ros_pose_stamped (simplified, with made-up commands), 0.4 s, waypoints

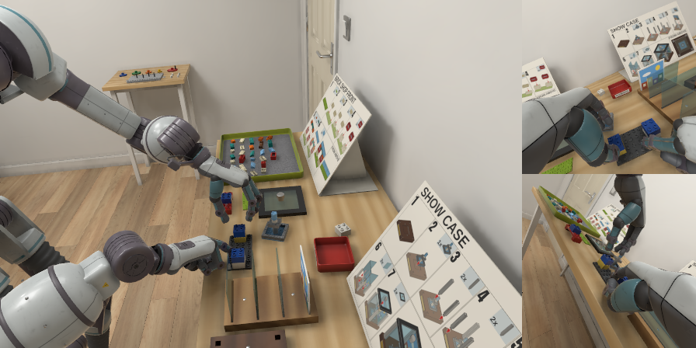R 581 -87 0, 26 11 -96, 69 67 26, 0, tips 45 95 117, 40 136 150, 7 50 80. L 634 49 89, 7 -19 -98, -99 -10 -6, 44, tips 21 -26 154, 30 -90 155, 5 -90 154. Camera 809 -729 690, -11 85 -52, 99 8 -8
right_pose: {position: {x: 0.5806, y: -0.0865, z: 0.0002}, orientation: {x: 0.392, y: 0.909, z: 0.101, w: 0.097}}
right_gripper: {position: 0.0000}
right_thumb: {thumb_x: 0.0447, thumb_y: 0.0955, thumb_z: 0.1173}
right_index: {index_x: 0.0398, index_y: 0.1356, index_z: 0.1500}
right_middle: {middle_x: 0.0075, middle_y: 0.0502, middle_z: 0.0802}
left_pose: {position: {x: 0.6338, y: 0.0489, z: 0.0888}, orientation: {x: 0.736, y: -0.670, z: 0.092, w: 0.046}}
left_gripper: {position: 0.0435}
left_thumb: {thumb_x: 0.0212, thumb_y: -0.0261, thumb_z: 0.1536}
left_index: {index_x: 0.0296, index_y: -0.0898, index_z: 0.1549}
left_middle: {middle_x: 0.0054, middle_y: -0.0903, middle_z: 0.1544}

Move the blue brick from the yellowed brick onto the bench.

right_pose: {position: {x: 0.5786, y: -0.0901, z: -0.0160}, orientation: {x: 0.393, y: 0.913, z: 0.069, w: 0.087}}
right_thumb: {thumb_x: 0.0448, thumb_y: 0.0957, thumb_z: 0.1171}
right_index: {index_x: 0.0399, index_y: 0.1206, index_z: 0.1540}
right_middle: {middle_x: 0.0074, middle_y: 0.0503, middle_z: 0.0801}
left_pose: {position: {x: 0.6354, y: 0.0436, z: 0.0502}, orientation: {x: 0.736, y: -0.669, z: 0.092, w: 0.046}}
left_gripper: {position: 0.0318}
left_thumb: {thumb_x: 0.0212, thumb_y: -0.0337, thumb_z: 0.1536}
left_index: {index_x: 0.0296, index_y: -0.0820, index_z: 0.1549}
left_middle: {middle_x: 0.0054, middle_y: -0.0836, middle_z: 0.1544}
